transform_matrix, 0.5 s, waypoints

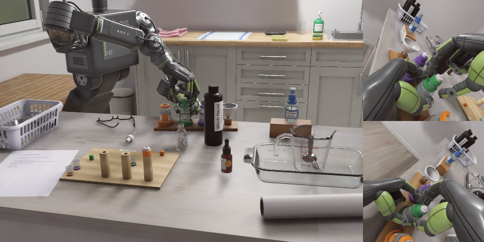R 524 -133 102, 0 0 -100, 87 50 0, 34, tips 15 22 124, 24 71 125, 6 72 126, -10 40 66, -21 39 59. L 526 -130 62, 41 -88 -25, -91 -42 0, 32, tips 15 -23 124, 23 -70 125, 7 -71 125, -10 -42 56, -22 -42 51. Base. Camera 1337 -1301 512, -55 77 -32, 82 57 -3
right matrix: -0.499 0.866 0.003 0.524 0.866 0.499 -0.004 -0.133 -0.005 0.001 -1.000 0.102; gripper: 0.034; thumb: 0.015 0.022 0.124; index: 0.024 0.071 0.125; middle: 0.006 0.072 0.126; ring: -0.010 0.040 0.066; little: -0.021 0.039 0.059
left matrix: 0.099 -0.909 0.405 0.526 -0.227 -0.417 -0.880 -0.130 0.969 -0.005 -0.248 0.062; gripper: 0.032; thumb: 0.015 -0.023 0.124; index: 0.023 -0.070 0.125; middle: 0.007 -0.071 0.125; ring: -0.010 -0.042 0.056; little: -0.022 -0.042 0.051
base: 0.000 0.000 0.000

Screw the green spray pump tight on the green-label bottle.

right matrix: -0.911 0.413 0.001 0.526 0.413 0.911 0.010 -0.133 0.003 0.010 -1.000 0.102; index: 0.023 0.072 0.125; little: -0.021 0.039 0.060
left matrix: 0.099 -0.909 0.405 0.526 -0.227 -0.417 -0.880 -0.131 0.969 -0.005 -0.248 0.062; gripper: 0.017; thumb: 0.017 -0.045 0.118; index: 0.022 -0.058 0.122; middle: 0.006 -0.060 0.121; little: -0.021 -0.041 0.051
